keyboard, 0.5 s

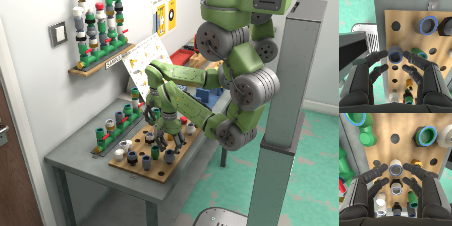R -57 825 1259, 0 100 0, 90 0 -43, 32, tips 18 -24 147, 18 24 147, -18 24 147, -18 -24 146. L -2 826 1066, 0 100 0, -90 0 44, 32, tips 18 24 147, 18 -24 147, -18 -24 147, -18 25 146. Base. Camera 904, 0 53 85, 100 0 0

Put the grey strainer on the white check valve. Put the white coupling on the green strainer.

R> d1 f27 x18 thumb 0 8 0 index 0 -8 0 middle 0 -8 0 ring 0 6 0 L> f23 w1 x18 thumb 0 -8 0 index 0 8 0 middle 0 8 0 ring 0 -7 0
